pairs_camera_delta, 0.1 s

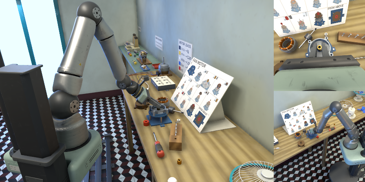R 112 74 1181, 80 54 26, 5 38 -93, 16. Base. Camera 610, -7 -92 -38

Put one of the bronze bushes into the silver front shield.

position x=+0 y=+6 z=+3 grip=-8 | base forward=+0 left=+0 turn_left=+0.0
